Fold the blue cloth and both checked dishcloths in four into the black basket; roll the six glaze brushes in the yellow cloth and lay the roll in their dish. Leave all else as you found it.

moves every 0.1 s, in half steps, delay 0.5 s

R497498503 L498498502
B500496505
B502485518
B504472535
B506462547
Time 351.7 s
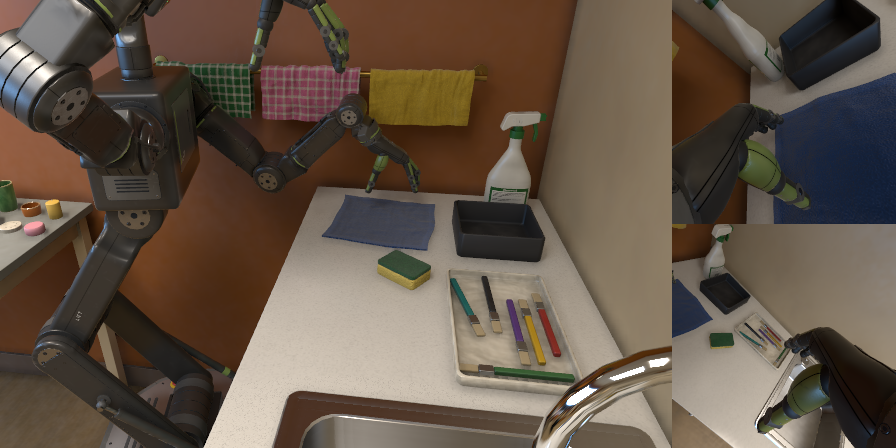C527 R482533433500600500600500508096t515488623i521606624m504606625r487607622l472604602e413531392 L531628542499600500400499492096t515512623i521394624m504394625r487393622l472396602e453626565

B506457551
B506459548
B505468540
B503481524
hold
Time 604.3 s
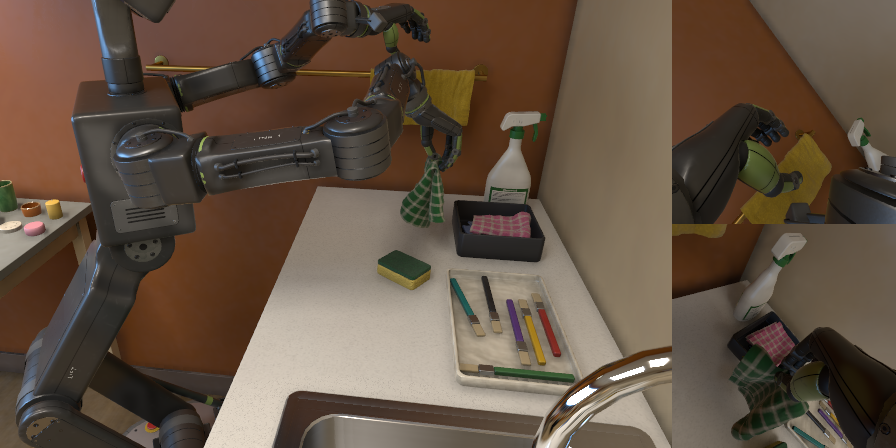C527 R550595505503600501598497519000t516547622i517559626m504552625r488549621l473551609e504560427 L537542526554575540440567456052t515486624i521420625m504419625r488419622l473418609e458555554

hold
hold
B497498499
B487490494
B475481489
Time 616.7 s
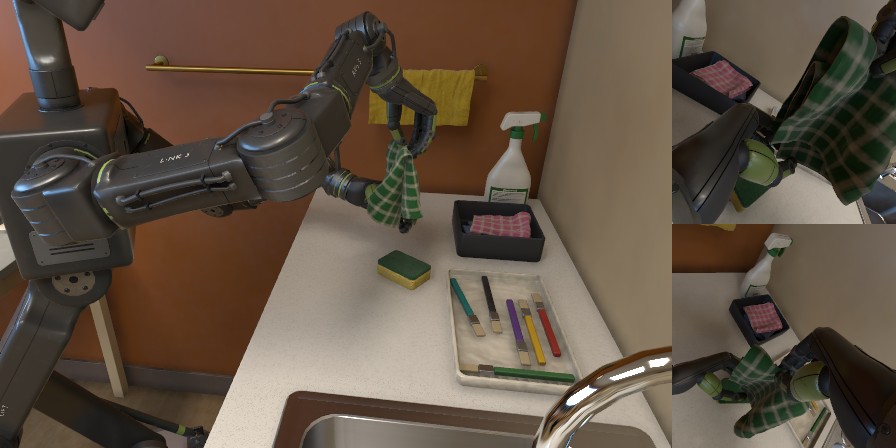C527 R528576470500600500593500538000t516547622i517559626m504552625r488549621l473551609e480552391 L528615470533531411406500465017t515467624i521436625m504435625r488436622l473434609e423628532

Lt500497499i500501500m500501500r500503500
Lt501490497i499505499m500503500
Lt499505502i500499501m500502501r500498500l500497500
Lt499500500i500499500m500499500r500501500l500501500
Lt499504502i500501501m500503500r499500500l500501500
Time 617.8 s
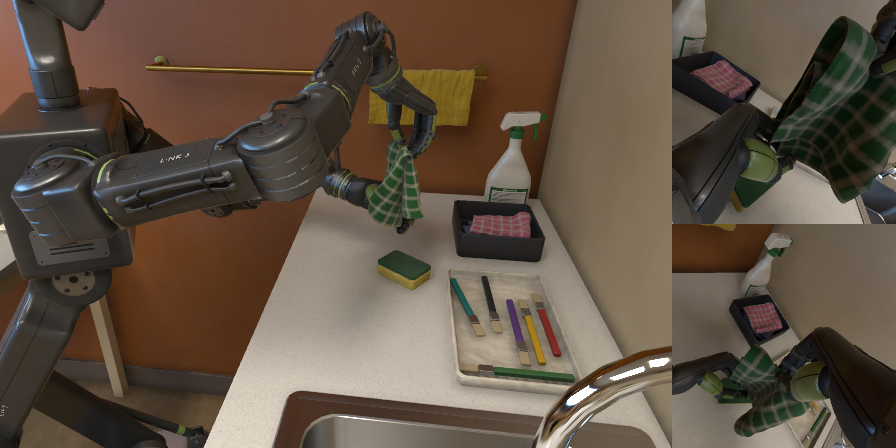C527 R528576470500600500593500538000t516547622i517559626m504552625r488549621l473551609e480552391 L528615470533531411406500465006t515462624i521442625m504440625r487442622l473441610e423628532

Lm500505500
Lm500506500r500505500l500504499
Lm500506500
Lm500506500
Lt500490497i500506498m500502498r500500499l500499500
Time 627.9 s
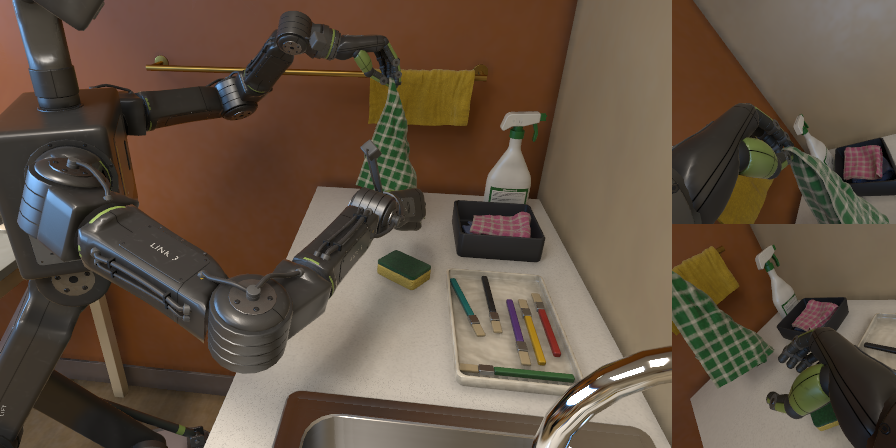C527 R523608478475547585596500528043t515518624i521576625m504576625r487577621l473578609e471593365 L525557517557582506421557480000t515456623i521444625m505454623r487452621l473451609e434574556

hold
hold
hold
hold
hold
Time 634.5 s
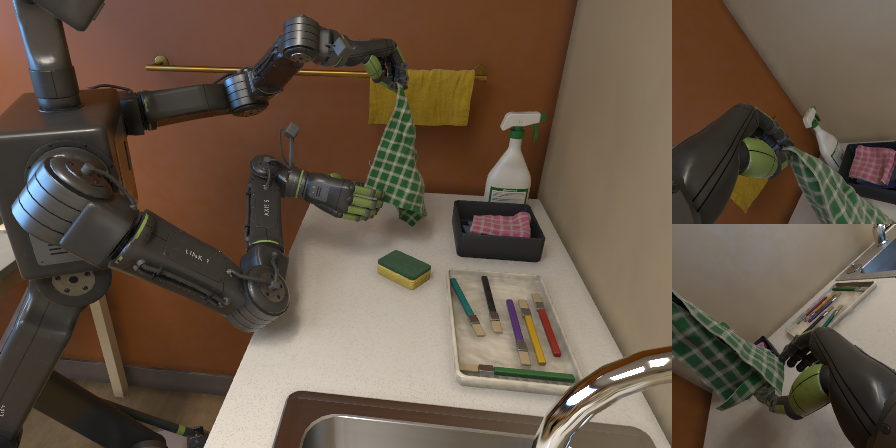C527 R514608495578530556558500419047t515515624i521578625m504578625r487578622l473581609e463624420 L527557505554582522429557459000t515456623i521444625m505454623r487452621l473451609e443568539

Rt500504500i500498500m500499500r500498500
Rt501511498i500493499m500496499
Rt499500500i500499500m500499500r500497500l500497500
Rt500508499i500495500m500497500
Rt500500501i500500501m500499500
Rt501508498i500495499m500497499
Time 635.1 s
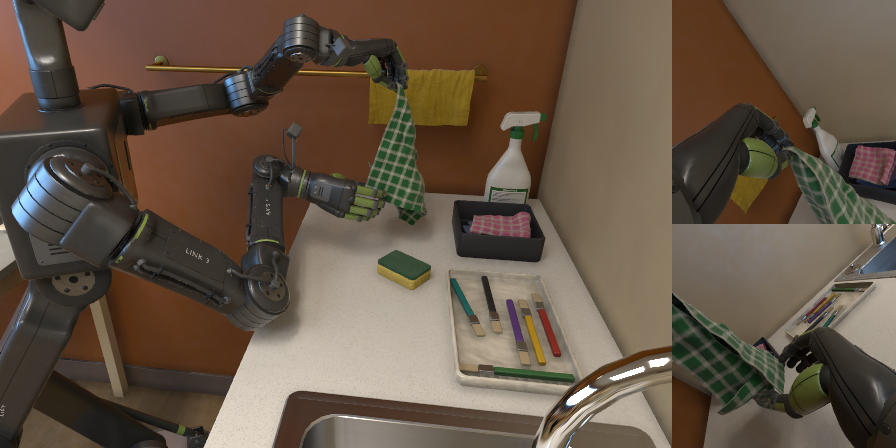C527 R515608495578530555558500418039t515521624i521575625m504576625r487576622l473578609e463624420 L527557505554582522429557459000t515456623i521444625m505454623r487452621l473451609e443568539

Rt500497501i500499500m500499500r500497500l500497500
Rt500504499i500496499m500498500
Rt499498502i500498501m500497501r500496500l500496500
Rt499499501m500496501r500496500l500496500
Rm500496500
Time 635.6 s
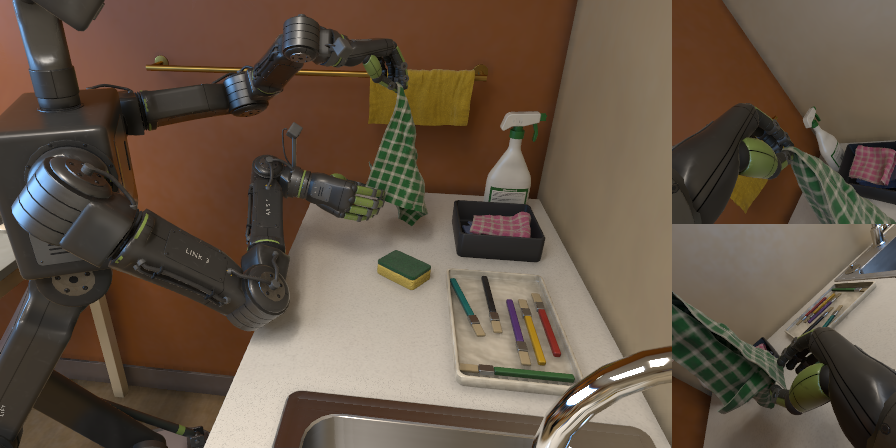C527 R515608495578530555558500418026t516530623i521569625m504572625r487573622l473575609e463624420 L527557505554582522429557459000t515456623i521444625m505454623r487452621l473451609e443568539

Rt500506498i500496499m500498499
Rt500503500i500497500m500495500r500497500l500496500
Rt501506499i500496499m500498500r500497500
Rt501512497i500493498m500497499
Rt500501500i500498500m500499500
Rt500504499i500497500m500498500r500495500l500495500
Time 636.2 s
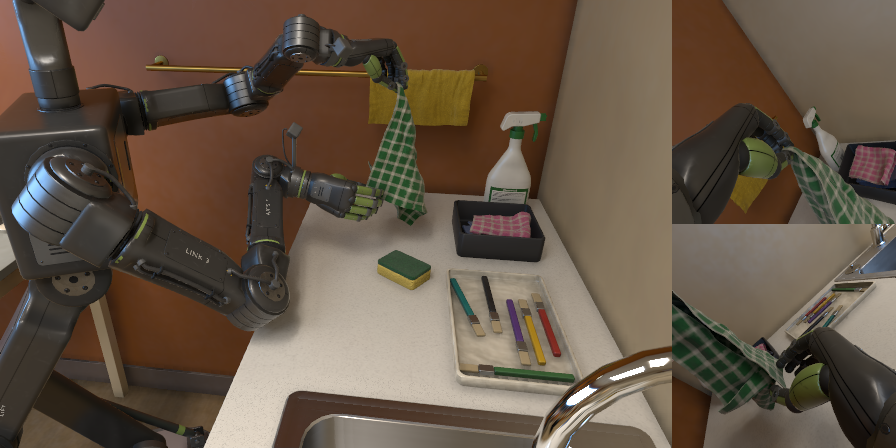C527 R515608495578530555558500418024t515528624i521566626m504568625r488567621l473569609e463624420 L527557505554582522429557459000t515456623i521444625m505454623r487452621l473451609e443568539

Rt499495502i500501501m500496501r500497500l500497500
Rt500502500i500499500m500499500r500495500l500496500
Rt501511496i500494498m500497498l500497500
Rt502519493i499490497m500496498r500496500l500496500
Rt501513496i500493498
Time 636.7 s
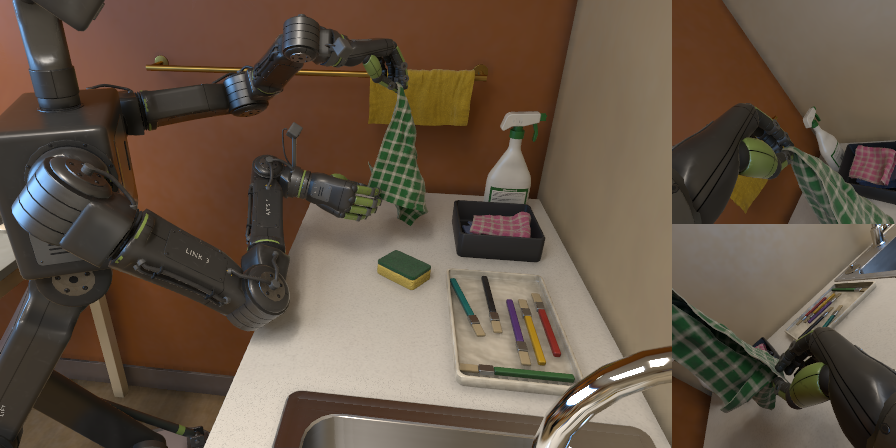C527 R515608495578530555558500418010t516537623i521560625m504564625r488564621l473565609e463624420 L527557505554582522429557459000t515456623i521444625m505454623r487452621l473451609e443568539

Rt501511496i500493498
Rt502511496i500491497m500497500r500499500l500499500
Rt502511495i499490496m500497499r500498500l500498500
Rt502512495m500497499
Ri499489496m500497499r500498500
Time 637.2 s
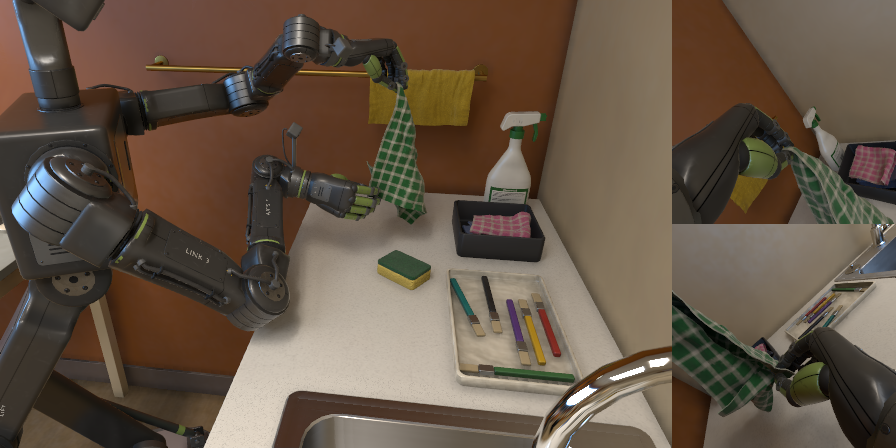C527 R515608495578530555558500418000t515544621i521556624m504559624r488557622l473559609e463624420 L527557505554582522429557459000t515456623i521444625m505454623r487452621l473451609e443568539

hold
Rl500499500
Rt502512494r500499500
Ri499488496
hold
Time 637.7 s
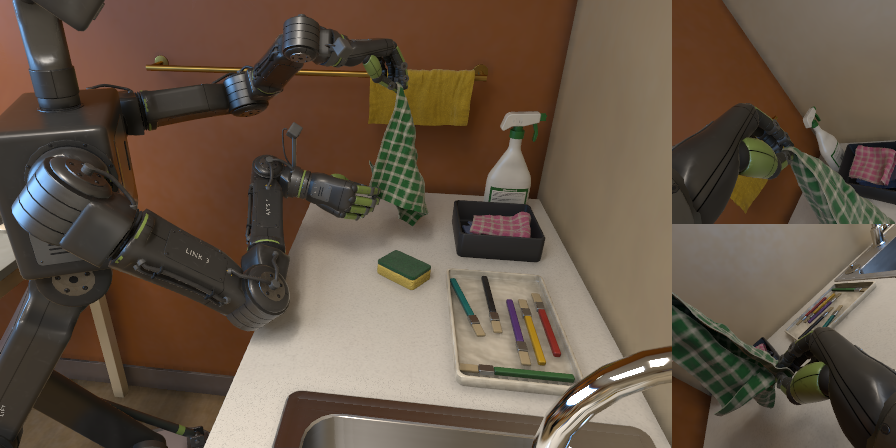C527 R515608495578530555558500418000t515546621i521557625m504557623r488555622l473557609e463624420 L527557505554582522429557459000t515456623i521444625m505454623r487452621l473451609e443568539

hold
Rt502513494m500497499l499499500
hold
R499494497497496501500l500499500 L497498505500502500500
R503490493489488504500 L497500516499504502500
R507486490486482506500t502514494 L495502524499506502500
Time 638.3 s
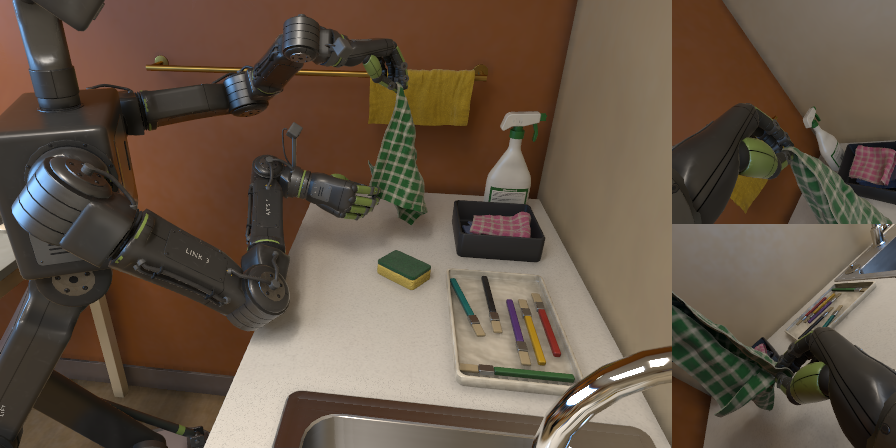C527 R515608495578530555558500418000t516545621i522556625m504556624r488553622l473555609e463624420 L527557505554582522429557459000t515456623i521444625m505454623r487452621l473451609e443568539

R507484490486480506500 L494504526499508502500
R504484491484480506500r500499500 L494504526499508502500
R506484492484482506500 L494504526499506502500
R506484492484482506500e519476474 L495506524498506504500
R506484492484480506500 L495506524498506504500
R506482492484480506500 L495506524499506502500
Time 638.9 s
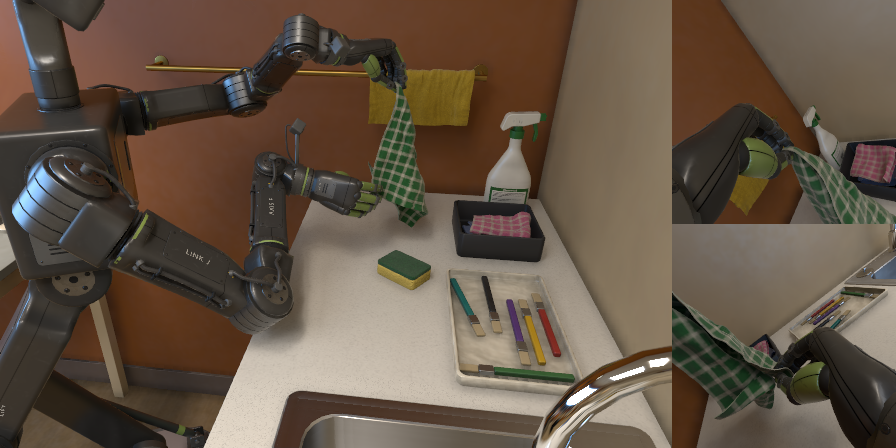C527 R516606494571537560566496425000t516546621i522556625m504555624r488553622l473554609e465623417 L527558509554582519427556461000t515456623i521444625m505454623r487452621l473451609e442569542

R508484493485480508500 L493508523499508502500
R508482493486482506500 L494506522499508502500
R507482495484482506500 L494506522498506504500
R506482496484480506500 L494508522498506504500e486502520
R507482495484480506500 L494508522499506502500
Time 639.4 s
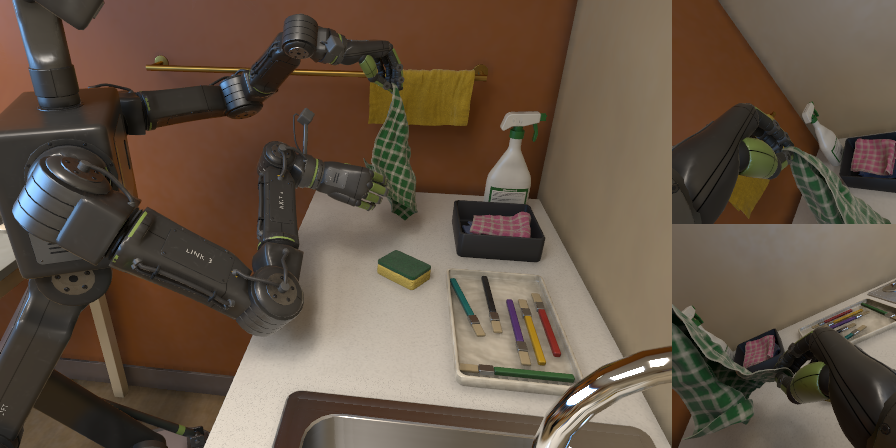C527 R518603492557550565579489439000t515546621i522557625m504555624r488552622l473554609e470618409 L526560516552584515423554465000t515456623i521444625m505454623r487452621l473451609e438572549

R507482495484482506500 L493506519499508502500
R508480497484482506500 L491506518499508502500
R507480499482484500500e514466494 L491508518501506503500
R506482501480488495500e515466496 L493510519500504504500
R504482500478488494500i498488495 L494510517501504503500
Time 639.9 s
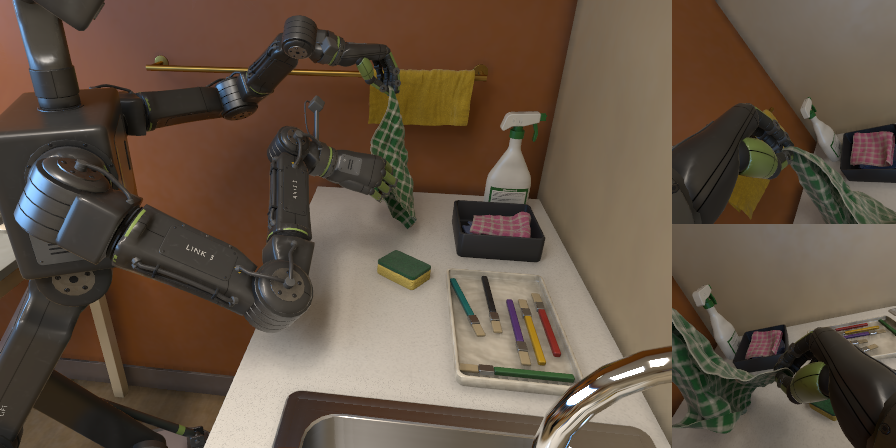C527 R520600491542563565589486457000t515546621i522557625m504555624r488552622l473554609e474612404 L525563523551585510420551469000t515456623i521444625m505454623r487452621l473451609e434574555

R504482500478488494500 L492512516503506504500
R504480500479488492500 L490510515503506504500
R504480500479488492500 L492510516501504503500
R507480499479488492500 L493512514501504503500
R506480501479488492500 L491514514503504504500
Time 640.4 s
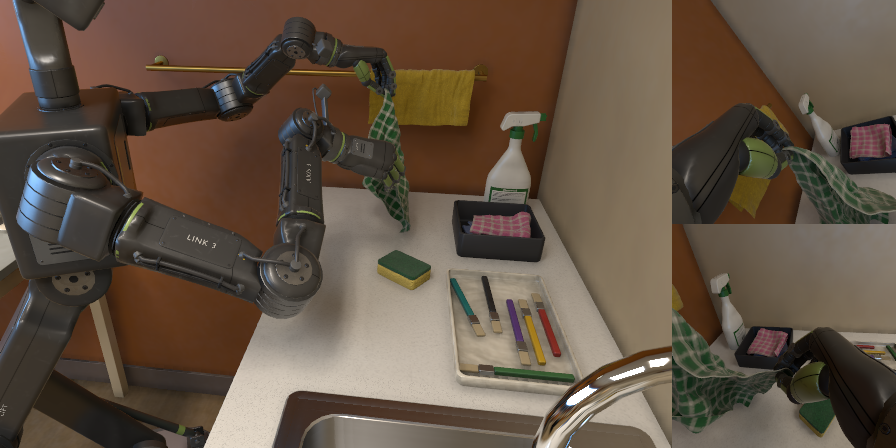C527 R522596491532575558594481473000t515546621i522557625m504555624r488552622l473554609e478604402 L524566528549587507417549474000t515456623i521444625m505454623r487452621l473451609e430576560

R504480500478490494500 L491514514503504504500
R504480500479490492500 L491512514501506503500
R504480502479488492500 L490514515500506504500
R504478500479488492500 L489514513502504505500
R504478502479488492500 L490514511503504504500
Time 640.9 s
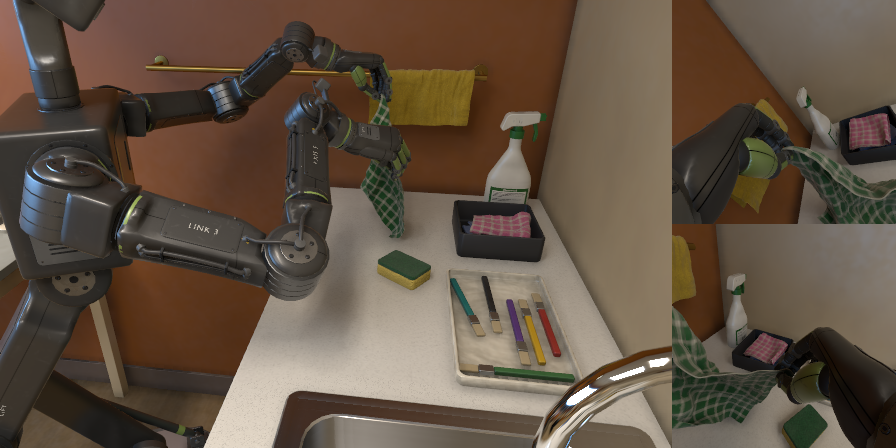C527 R524591490532583546595470489000t515546621i520557625m504555624r488552622l473554609e481596402 L522570533547588506414547479000t515456623i521444625m505454623r487452621l473451609e427579563

R504480500478488494500 L490516511501504503500
R504478500478488494500 L490516511501504503500
R505478503479488492500e505464504 L490516511501506503500
R505478503479488492500e503470508 L490516511501506503500
R504478500479488492500e502472510 L490516511503504504500
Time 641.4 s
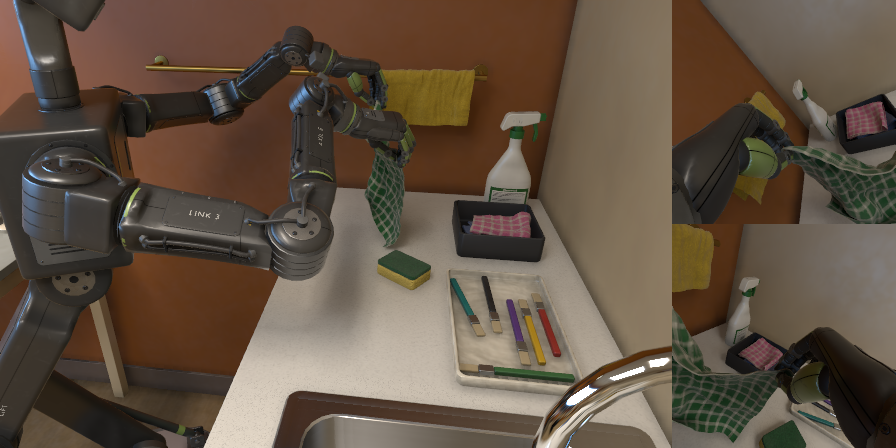C527 R525587490533588533593463504000t515546621i520557625m504555624r488552622l473554609e483588404 L520574536544590506412544483000t515456623i521444625m505454623r487452621l473451609e423581567

R502484501485490495500 L492512507503504504500
R501490498 L496506500
L497498496500500500500
hold
hold
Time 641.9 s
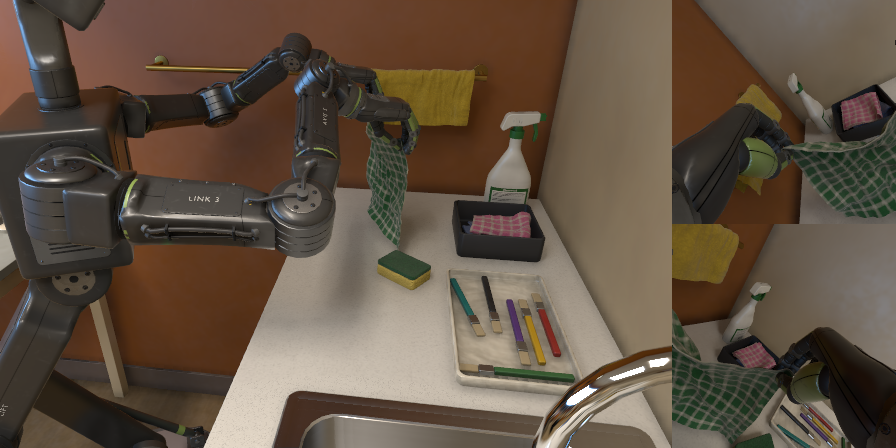C527 R528581491537591516588460524000t515546621i520557625m504555624r488552622l473554609e484580406 L518580540541591505410542488000t515456623i521444625m505454623r487452621l473451609e419583570

hold
hold
R498498495 L500498496
hold
hold
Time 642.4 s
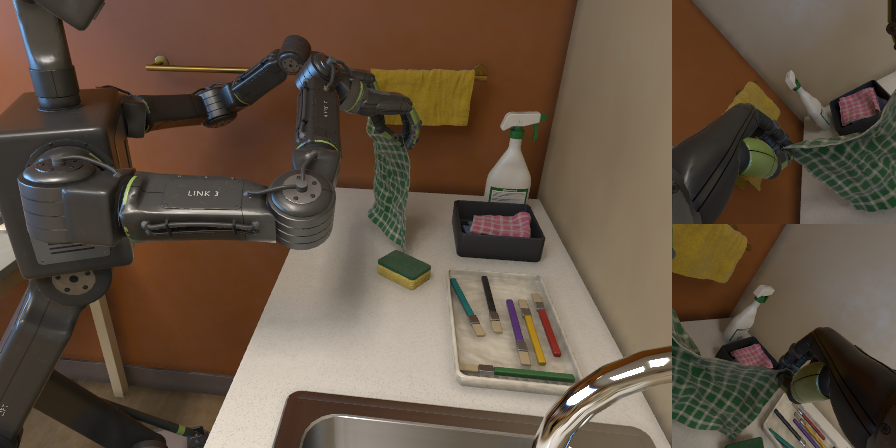C527 R528580491538592513587460529000t515546621i520557625m504555624r488552622l473554609e484577406 L517581541540591505409541490000t515456623i521444625m505454623r487452621l473451609e417584570

hold
hold
hold
hold
R499498497
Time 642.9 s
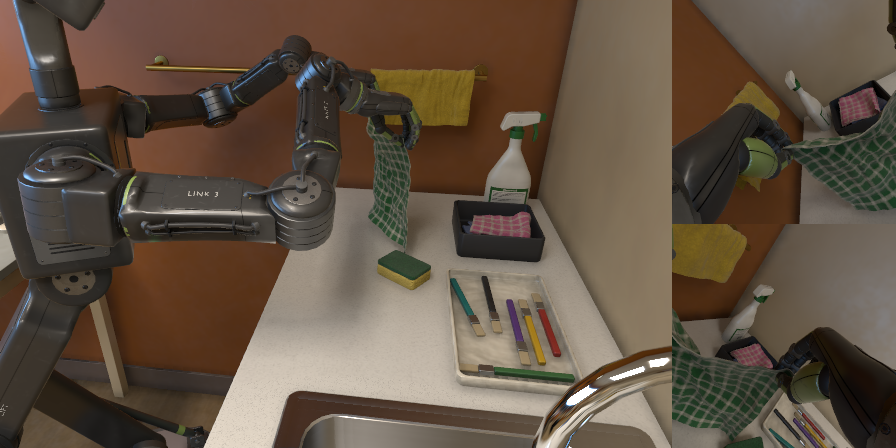C527 R528580491538592513587460529000t515546621i520557625m504555624r488552622l473554609e484577406 L517581541540591505409541490000t515456623i521444625m505454623r487452621l473451609e418584570

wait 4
R491494505503500499500 L498494508504500497500
R482490509508500497500 L500490518508500497500
R480490510510500498500 L499490521508500497500
R480492508508500497500 L498492517508500497500
R478496505505502498500 L499494511508502497500
R478498500505506498500 L497496505505506498500
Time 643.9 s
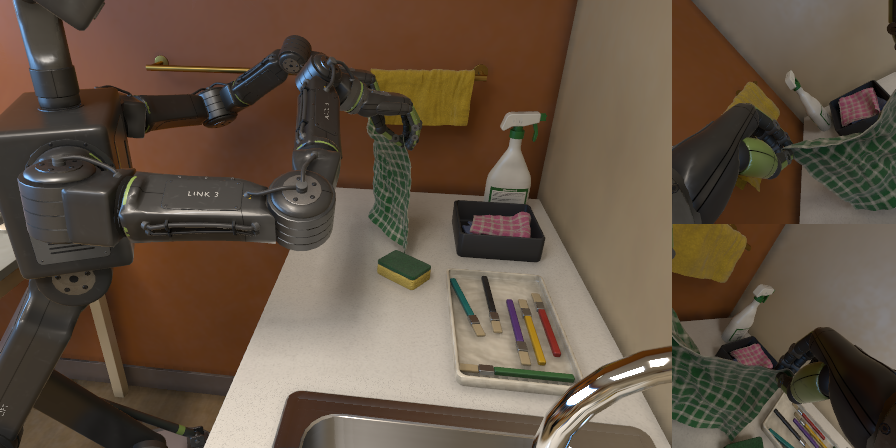C527 R528580491538592513587460529000t515546621i520557625m504555624r488552622l473554609e484577406 L517581541541591505409541490000t515456623i521444625m505454623r487452621l473451609e418584570

R478498500503508499500 L496498505501508498500
R478500500501510498500 L496500503501510498500
R476502499501510498500 L495502502501510498500
R475504497500510500500 L495504502501510498500
R476506495500510500500 L493506501501510498500
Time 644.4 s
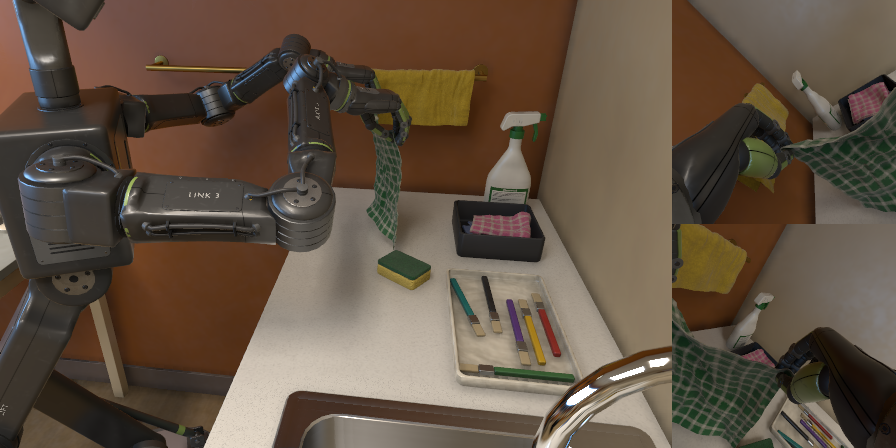C527 R523578494540590519586456525000t515546621i520557625m504555624r488552622l473554609e484579407 L518580546543590511410544494000t515456623i521444625m505454623r487452621l473451609e416583572

R478506494499510497500 L494506499499510497500
R486504493 L496504498
L497500496500502500500
hold
R499498497
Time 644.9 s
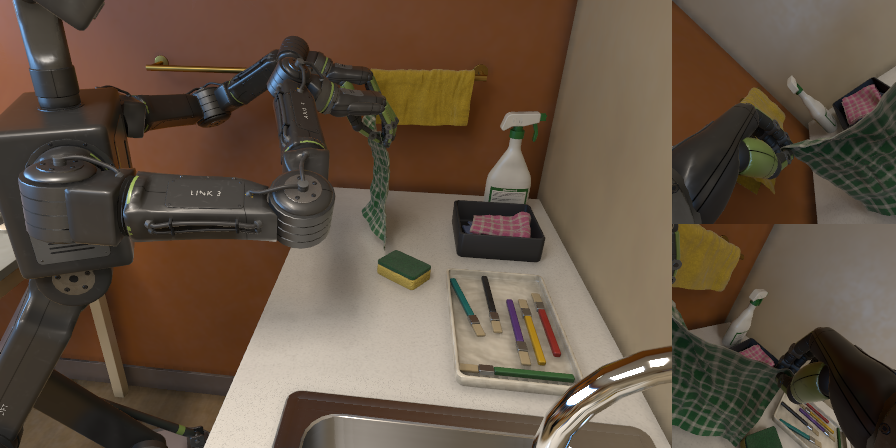C527 R517579494543589516588455516000t515546621i520557625m504555624r488552622l473554609e483579411 L517581548545589508411545503000t515456623i521444625m505454623r487452621l473451609e413584573

hold
hold
R499498497502500501500 L501498498
R511504496501500503500 L511504496501500503500
R522512495500500504500 L522510495
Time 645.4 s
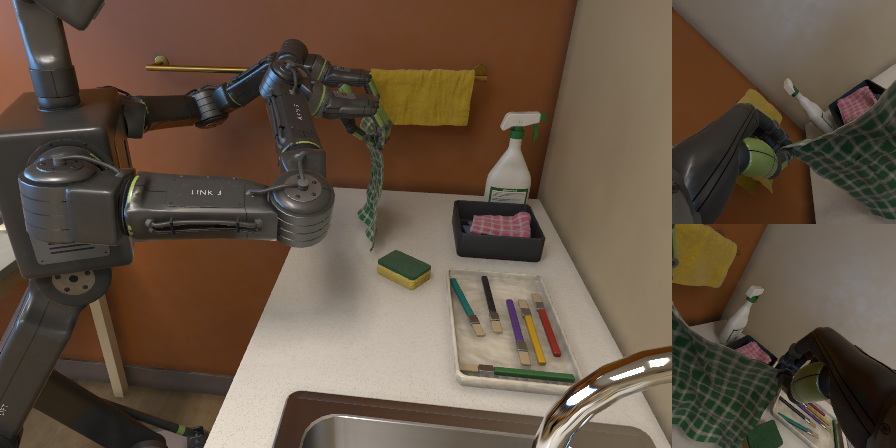C527 R515580493544588515588454513000t515546621i520557625m504555624r488552622l473554609e483580412 L516582548546589506411546506000t515456623i521444625m505454623r487452621l473451609e411586574

R527516495 L527512495501500503500
R526516497501500503500 L527514495501498503500
R524516496e501504489 L524516496
R522516495 L521516497
R522516495502500501500 L521516497501500503500
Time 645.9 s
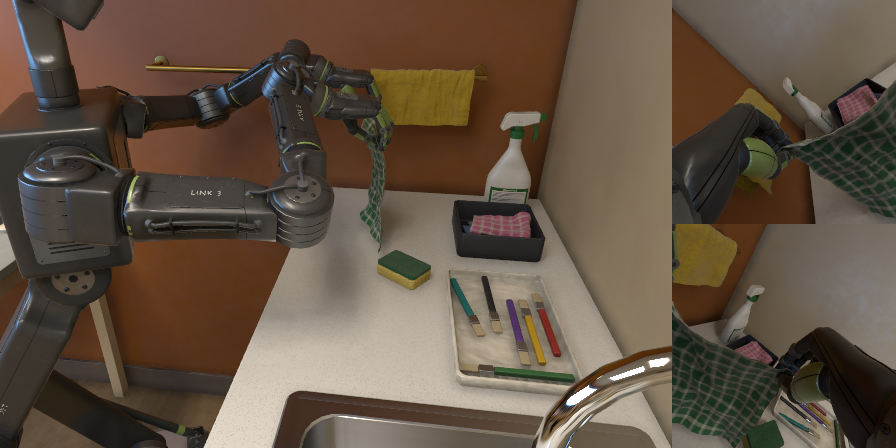C527 R517581493543589515588455513000t515546621i520557625m504555624r488552622l473554609e483580412 L518583548545589506411545506000t515456623i521444625m505454623r487452621l473451609e412585574

R521518497501500503500 L523518498e518500486
R521520497499500502500 L524518496e517496488
R521522497 L521518497e518502486
R521520497 L521518497500500500500
R521518497 L521520497
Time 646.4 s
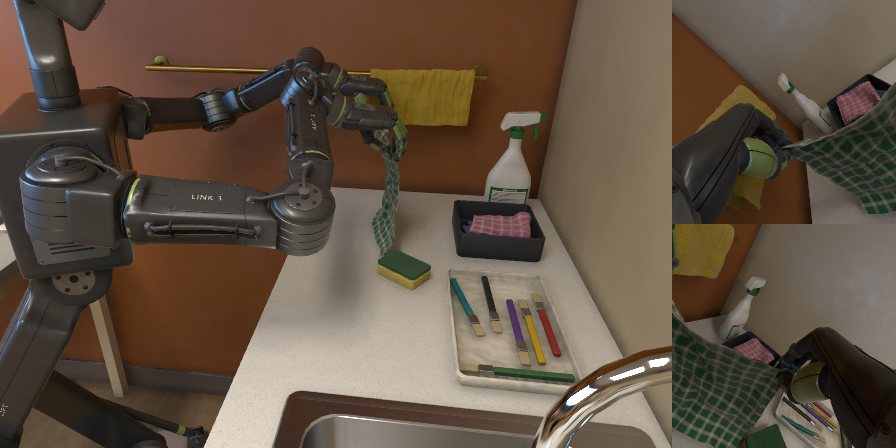C527 R524587493541590515589457513000t515546621i520557625m504555624r488552622l473554609e483582410 L525588548543590507410543505000t515456623i521444625m505454623r487452621l473451609e417586570

R521518497501500503500 L522520495
R521520497 L521520497501500503500
R521520497 L520518496
R520520496 L520518496
R520520496500500500500 L520520496
